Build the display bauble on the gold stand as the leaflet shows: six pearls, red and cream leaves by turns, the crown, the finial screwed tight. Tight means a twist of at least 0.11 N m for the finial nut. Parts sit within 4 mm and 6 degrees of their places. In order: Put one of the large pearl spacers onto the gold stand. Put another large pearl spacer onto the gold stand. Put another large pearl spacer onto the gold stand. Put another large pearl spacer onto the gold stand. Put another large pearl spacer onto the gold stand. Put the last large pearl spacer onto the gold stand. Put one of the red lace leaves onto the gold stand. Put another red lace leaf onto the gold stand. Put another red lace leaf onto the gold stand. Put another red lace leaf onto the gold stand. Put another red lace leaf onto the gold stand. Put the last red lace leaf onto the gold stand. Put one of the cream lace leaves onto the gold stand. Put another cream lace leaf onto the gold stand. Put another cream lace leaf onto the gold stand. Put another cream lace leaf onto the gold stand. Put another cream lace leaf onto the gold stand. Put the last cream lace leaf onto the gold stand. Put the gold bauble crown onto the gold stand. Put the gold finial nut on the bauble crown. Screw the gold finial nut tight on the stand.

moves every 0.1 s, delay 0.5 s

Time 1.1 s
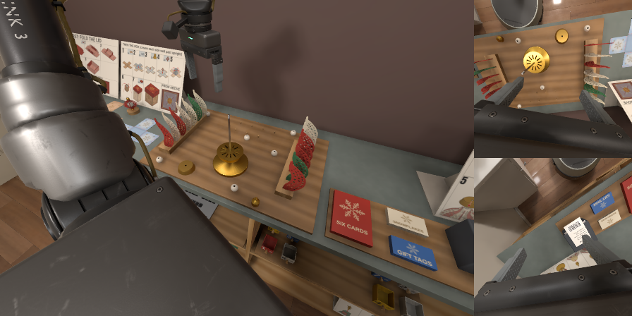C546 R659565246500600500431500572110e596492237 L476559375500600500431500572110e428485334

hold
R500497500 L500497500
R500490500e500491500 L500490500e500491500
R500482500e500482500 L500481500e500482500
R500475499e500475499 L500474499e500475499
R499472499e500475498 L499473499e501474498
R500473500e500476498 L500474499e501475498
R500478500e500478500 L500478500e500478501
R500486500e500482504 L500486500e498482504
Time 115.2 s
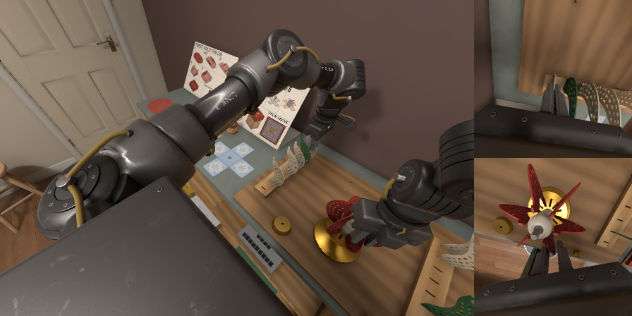C546 R572612286500600500595500468016e610516245 L573624377500600500426500433001e519537347

R511474492500547500500e504485482 L532470457500490500500
R522480488499553500500e512491477 L534475448500478500500
R533485483499554500500e520497470 L530481444500466501500e521491471
R545490477500554500500e525498461 L525487443500456500500e516489475
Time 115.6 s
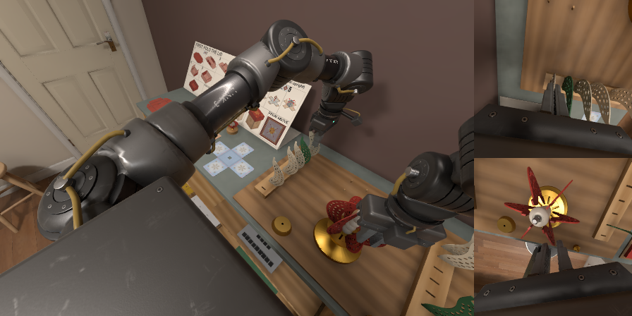C547 R571605283500600500592500460016e610512242 L575616375500600500426500433001e520533346

R553494473500554500500e524494454 L521492442500450500500e512488477
R558495470500555500500e524496450 L516495441500447500500e509488480
R559496469500554500500e522500451 L511495441500446500500e507487482
R556497471500551500500e515497455 L502495441499447500500e502489490
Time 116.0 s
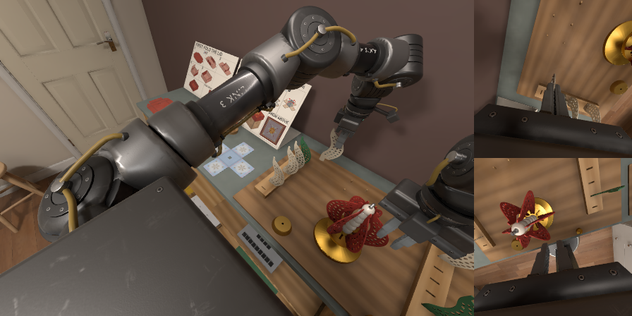C546 R577595280500600500550500413016e613506235 L587605358500600500441500419001e527527336

R550498474499545500500e510498462 L494494444499450500500e497488496
R537497481499534499500e507500473 L483494449500461500500e491483502
R523498488500522499500e506503484 L475497457500474500500e488485507
R511499494500511499500 L477502471499486500500e490493510
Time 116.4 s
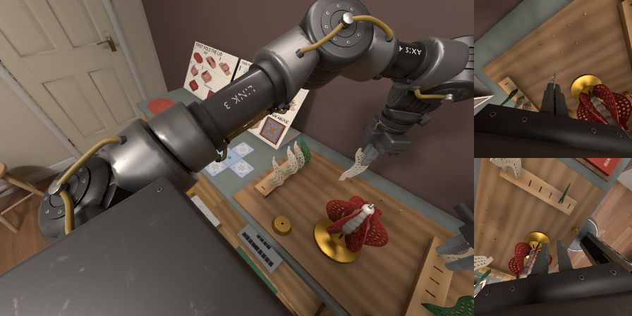C546 R598592269500600500478500402016e622505218 L594602335500600501505501400001e532523327

R504500498 L485507485
L493507495
hold
L500501500
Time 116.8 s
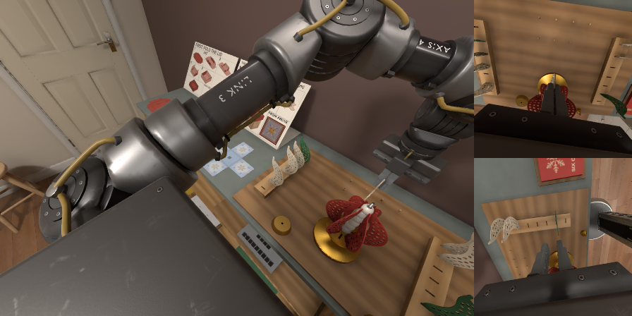C546 R616592260500600500430500429016e627505202 L591600314500600501560501420001e532518324

hold
hold
hold
R500500501
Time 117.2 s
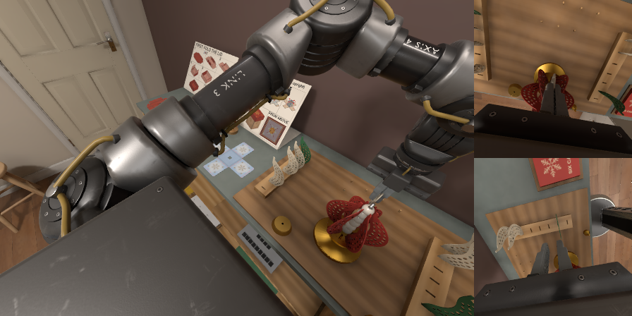C546 R618592259500600500425500433016e628505200 L586602307500600500567500426001e529516327

hold
hold
hold
L500506500
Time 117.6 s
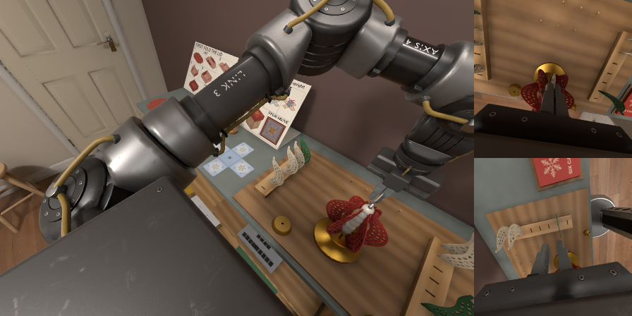C546 R618592259500600500425500433016e628505200 L586602307500600500567500425001e529516327

L500512501
L500517501
L500516500
L499511500
hold
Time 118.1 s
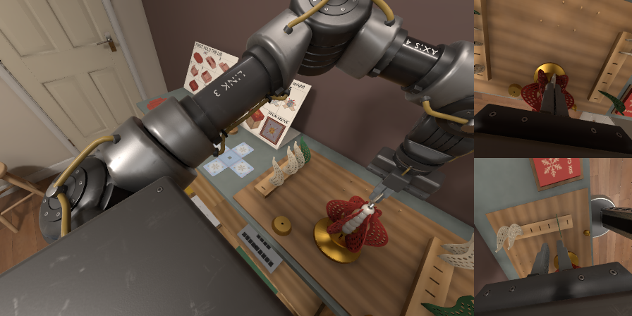C546 R618592259500600500426500433016e628505200 L586602308500600500567500425001e529516327

L500500500
L500500500
hold
L500504500
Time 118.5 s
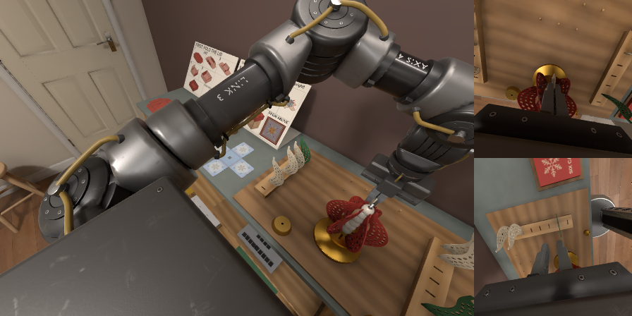C546 R618592259500600500426500433016e628505200 L586608308500600500567500425001e530520328

L500511500
L500513500
L500509501
hold
hold
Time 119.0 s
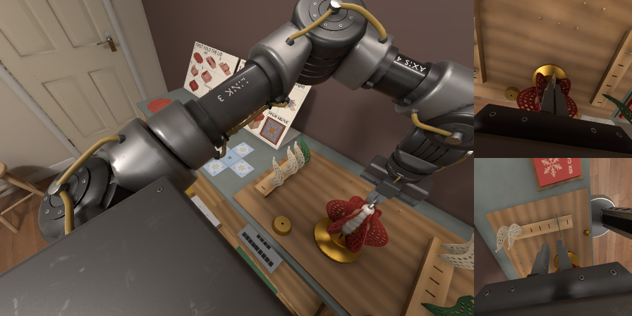C546 R618592259500600500426500433016e628505200 L586608308500600500567500425001e531521328

L500502500501500500515
hold
hold
hold
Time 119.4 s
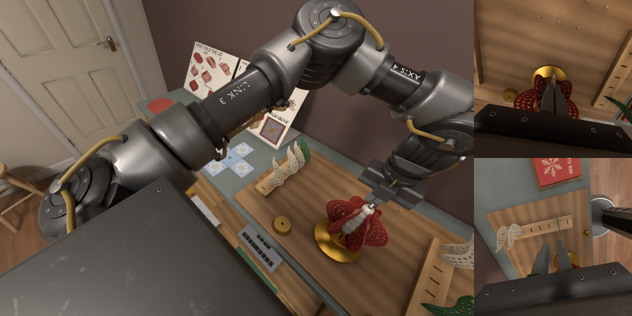C546 R618592259500600500426500433016e628505200 L586612308500600500567500425001e531523329

R502502502 L501494501
R508506505 L503486503
R518514512 L505476505500506500500
R530523520 L506468506500517500500
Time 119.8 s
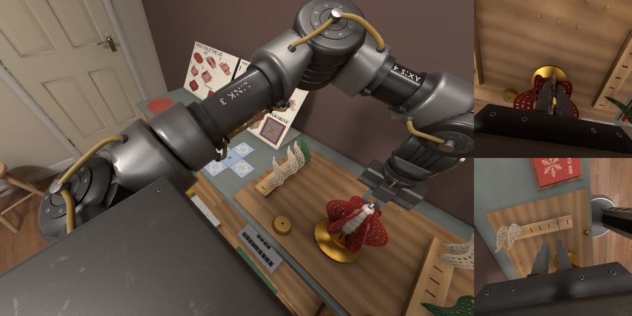C546 R618592259500600500426500433016e628505200 L586612307500600500567500425016e532523328

R539530526 L500468512500531500500
R544534529e503524531 L491476522499543500500
R543533530e500524533 L481490537499548500500
R539530528e499524531 L473504549500546500500
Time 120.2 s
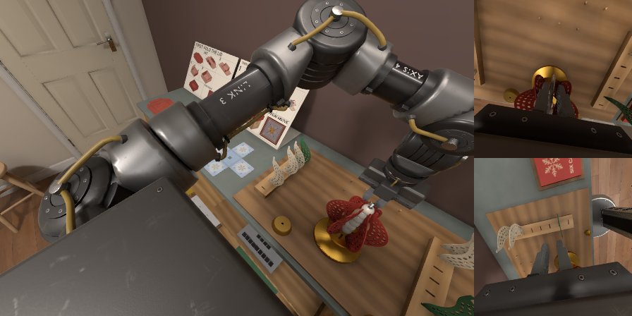C546 R619593260500600500426500433016e629506201 L587610308500600500567500425016e532522328

R531524523e498521527 L468515557500541500500
R522517516 L467520559500537500500
R513509508 L468521557500534500500
L467520557500534500500e470516535
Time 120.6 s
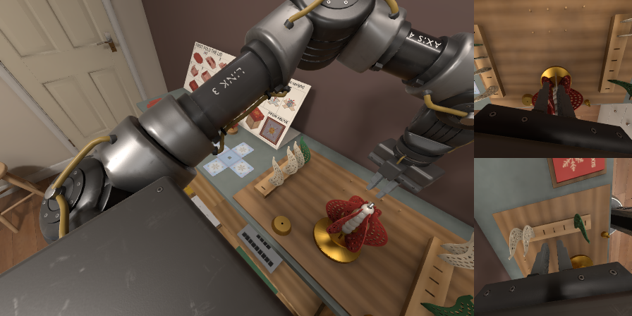C546 R633603269499600500426499433016e630514211 L586599313500600500535500406016e527513327

R501500500 L468520555500533500500e470523536
L470519552500530500500e473525532
L476516543500525500500e479520523
L484511529500518500500e486514515
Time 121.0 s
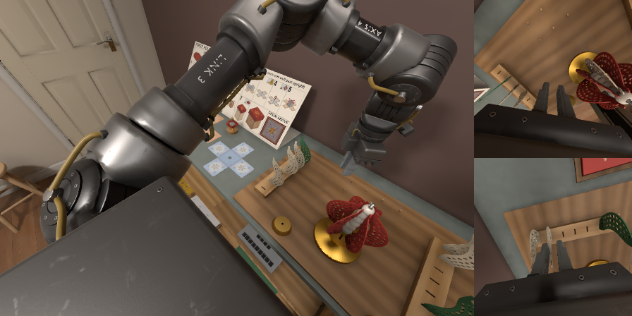C547 R646613278500600500426499433016e629522221 L575603333500600500478500402016e516510338

L492505515501510500500
L497501505501504500500
hold
R500500500
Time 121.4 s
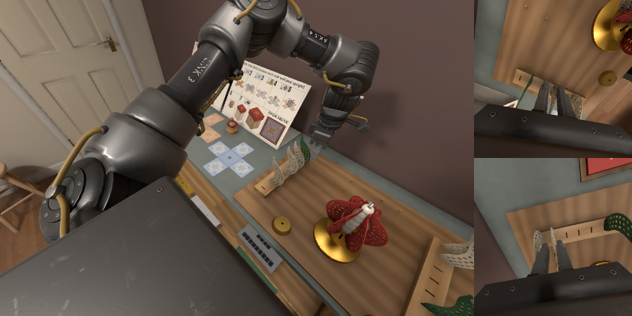C546 R647614279500600500426500433016e630523222 L563611355500600500438500421016e505518351

hold
hold
hold
hold
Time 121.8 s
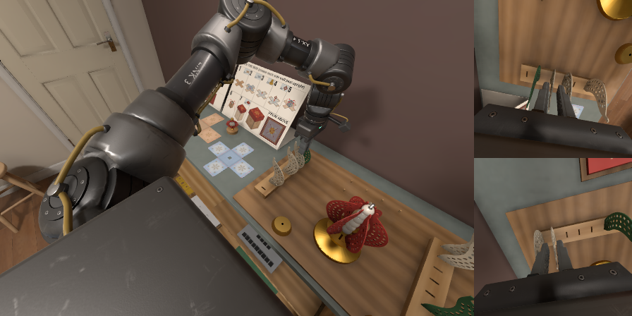C546 R647614279500600500426500433016e629523222 L558614364500600500426500433016e500522355

hold
L500510500
L499520500
L499525500
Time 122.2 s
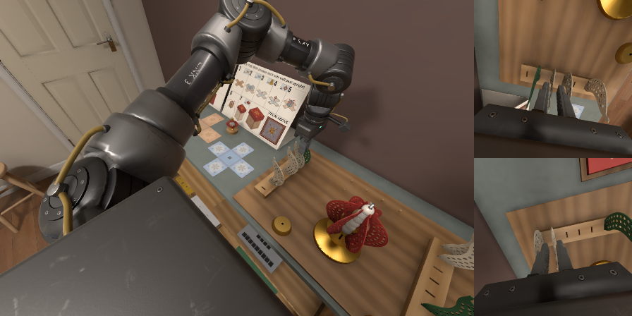C546 R647614279500600500426500433016e630523222 L558614364500600500426500433016e500522355

L500522500
L500514500e500513504
hold
hold
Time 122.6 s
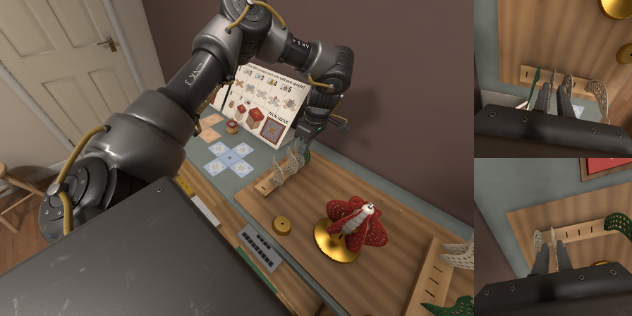C546 R647614279500600500426500433016e630524222 L558617364500600500426500433016e501522356

hold
hold
L500500500500500500484
hold
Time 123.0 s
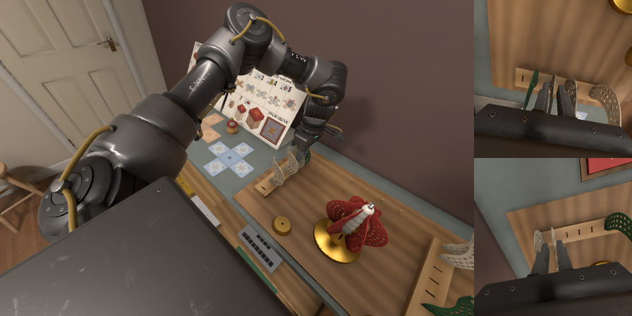C546 R647614279500600500426500433016e629523222 L558624363500600500426500433016e502528357

hold
hold
hold
hold
L500494500
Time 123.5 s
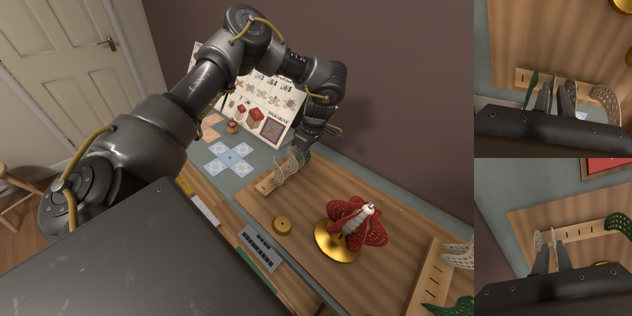C546 R647614279500600500426500433016e629523222 L558624363500600500426500433014e501529357

L500485500
L504474496500495500500
L509463488500487500500
L516458479500474500500
L520457470500460500500
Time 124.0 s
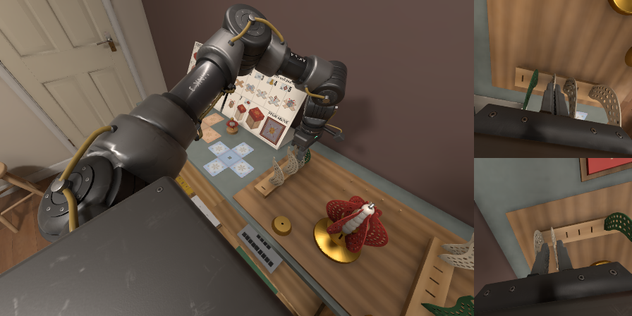C546 R647614279500600500426500433016e629523222 L558624363500600500426500433001e502529357

L519466467500450501500e515481482
L514478467500445501500e513482482
L509489469500444500500e510488487
L505496470500444500500e507493491
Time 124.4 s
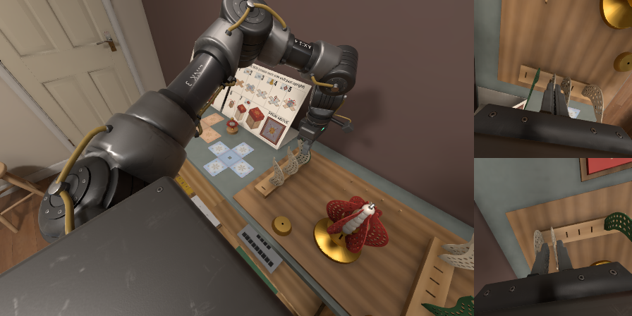C547 R647614279500600500426500433016e630523222 L561612361501600500434500425001e502524355

L504498472500444500500e507496493
L504500472499444500500e507495492
L504500472499444500500e507498493
L504499471500444500500e508496491
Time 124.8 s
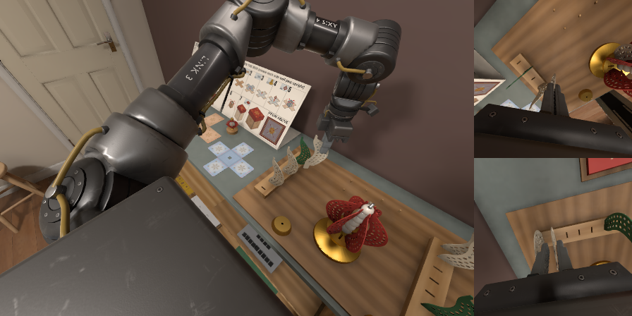C546 R647614279500600500426500433016e629523222 L567601348500600500496500400001e506516349

L504499470500444500500e509498492
L504499470500444500500e510495489
L505500465500450500500e513498488
L507500459500462500500e517501485
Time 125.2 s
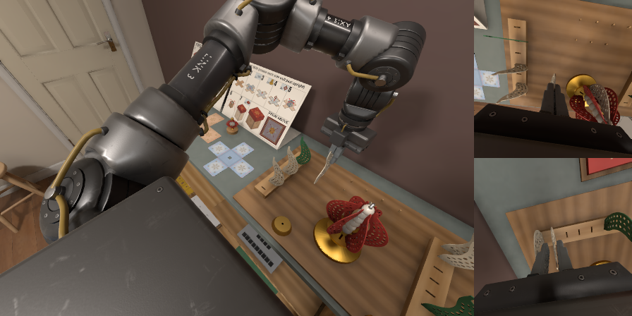C546 R647614279500600500426500433016e630523222 L569600337500600500566500425001e510514346

L507502462500476500500
L505507473
L502508487499496500500
L500505496
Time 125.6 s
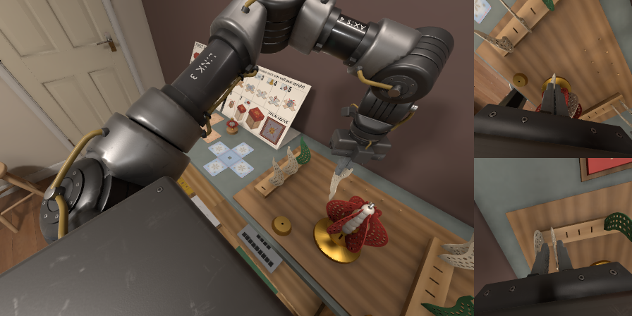C546 R647614279500600500426500433016e629523222 L571600325500600500600500491001e513512342

hold
hold
hold
hold
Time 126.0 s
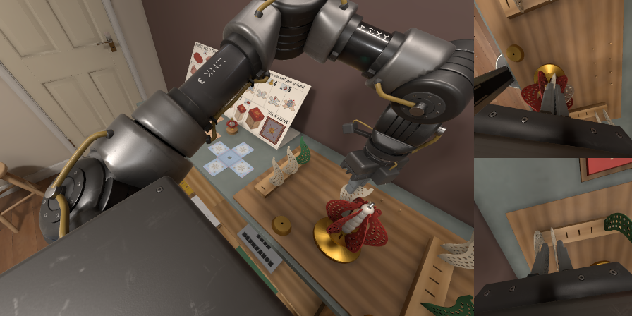C546 R647614279500600500426500433016e629523223 L573601312500600501598500520001e519513338

hold
hold
hold
hold
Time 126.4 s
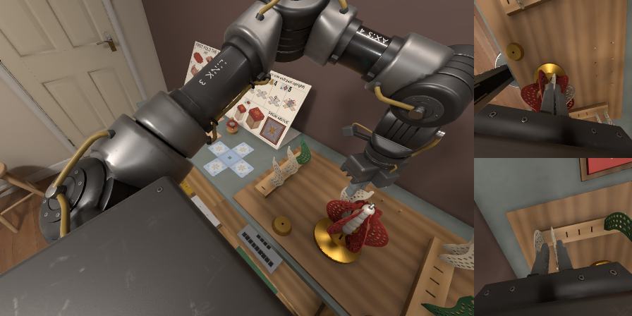C546 R647614279500600500426500433016e630523222 L573602312500600500598500521001e520514337

hold
L500506500
L500512500
L500516500
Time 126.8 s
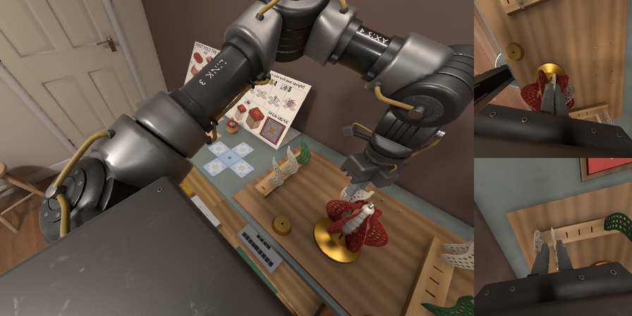C546 R647614279500600500426500433016e629523222 L573602312500600500598500521001e520514337

L500516500
L500510500
hold
L500500500501500500500
hold
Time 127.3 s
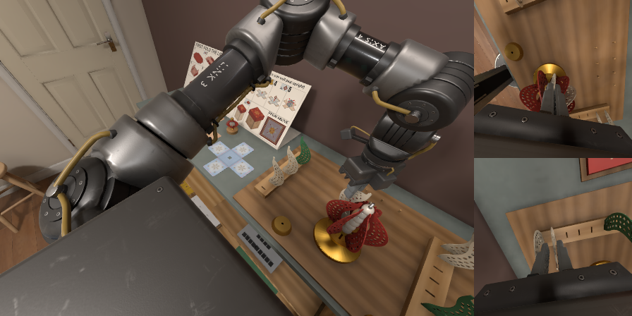C546 R647614279500600500426500433016e629523222 L573605312500600500598500521001e520516338

hold
L499508501
L499514501
L499513501
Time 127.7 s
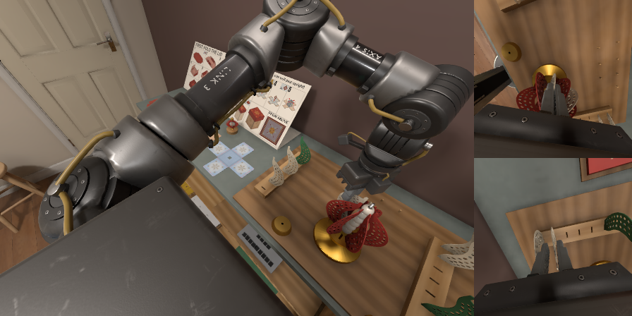C546 R647614279500600500426500433016e629523222 L573608312500600500598500521001e521519338

hold
hold
L500502500500500500515
hold
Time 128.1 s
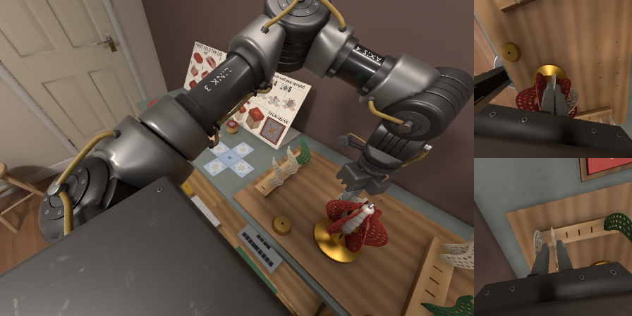C546 R647614279500600500426500433016e629523222 L573610312500600500598500520001e522519338

hold
hold
L500498500
L499491503
L497484508501499500500
